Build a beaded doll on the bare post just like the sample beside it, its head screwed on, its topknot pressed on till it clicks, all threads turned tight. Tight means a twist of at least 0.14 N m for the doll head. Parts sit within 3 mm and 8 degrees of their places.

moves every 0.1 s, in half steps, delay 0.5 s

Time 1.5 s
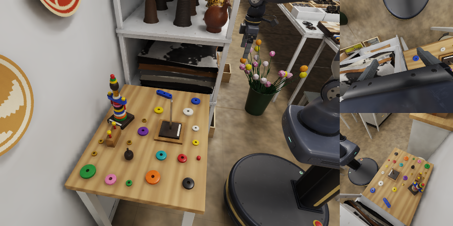C542 R591604466501600500480500402110e644512409

hold
R499500487500498500500
R498500466499496498470
R493502437499492498500
R491504412499488498500
R488502398500484496500
R486504397499482494500
R482506398498476492500
R478506400498470490500
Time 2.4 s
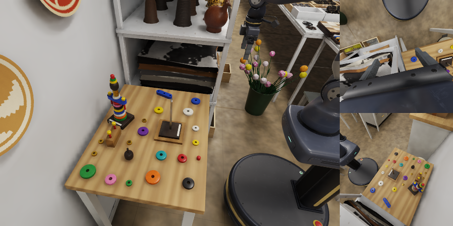C542 R590604459502600499484500401092e646511406

R475506408499468489500
R473508422500468487500
R473508431500466487500
R473508440501466488500
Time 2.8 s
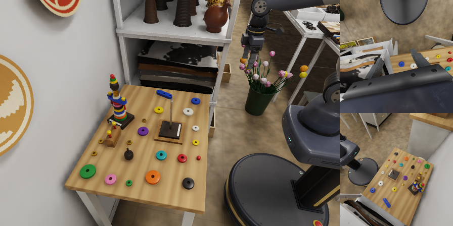C542 R588605439505600500495500400080e649510399

R472506444501466488500
R473506446503466488500
R472506449506466489500
R472506449506466489500
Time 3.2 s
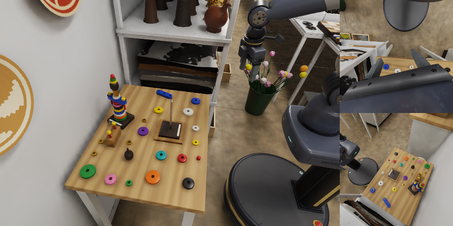C542 R581607418516599504523500403080e645511396

R472506449507466490500
R472506449507466490500
R473506451507466490500
R471506452507466492500
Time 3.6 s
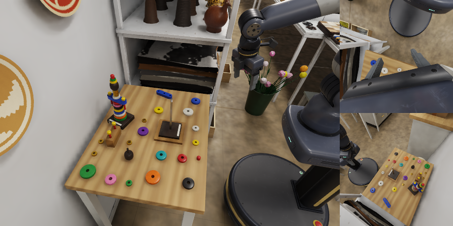C542 R575608406523597512548500412080e637512394

R471506452509466491500
R471506452509466491500
R470506450510466493500
R471504452511468495500
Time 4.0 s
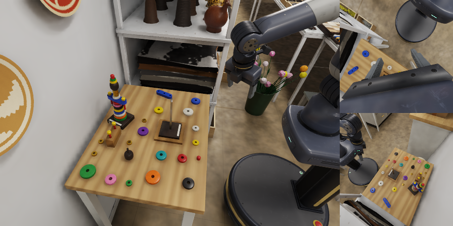C542 R569610395526594524569500428080e628515389

R469506451511466495500
R469506452511466495500
R469506451512466497500
R469504451513466499500
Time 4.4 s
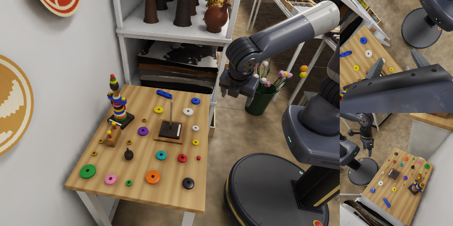C542 R562611384523590538586499448080e621519381

R467504451513466499500
R467504451513466499500
R466506450513466499500
R468504449513466500500
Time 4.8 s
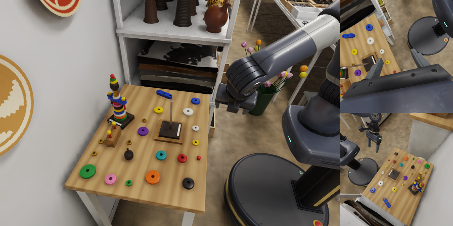C542 R554612373515585551596500472080e615523373

R470504454512470501500
R474504461510474502500
R482502475505482502500
R495500489503492501500
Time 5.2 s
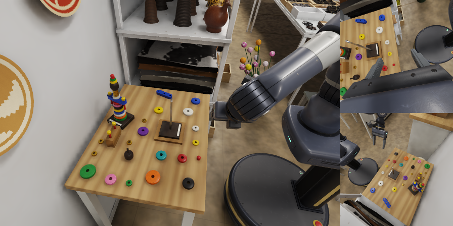C542 R548613363503580560600500495080e612527366

hold
hold
hold
hold
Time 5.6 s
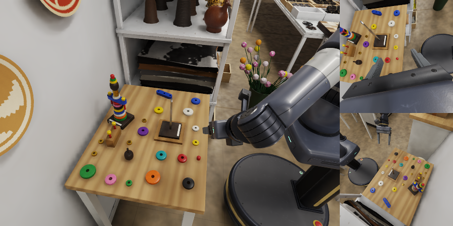C542 R541615353489574566599500516080e610532358

R502498504
R502496505
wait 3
B503501500
B511505500
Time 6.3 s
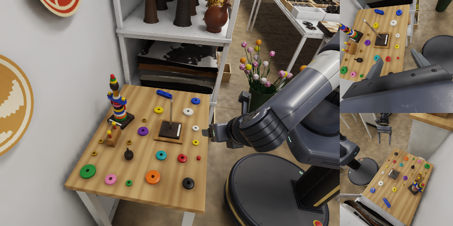C542 R541614352488574566598500518080e610533357

B522510500
B533515500
B542519500
B549522500
B553524500
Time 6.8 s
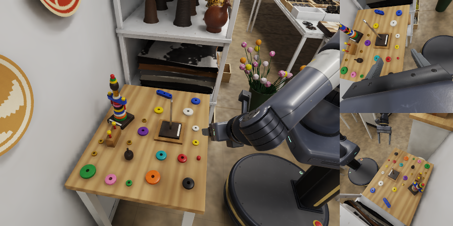C542 R540614353488574566598500518080e609533357

B557525500
B558525499
B557525499
B554524500
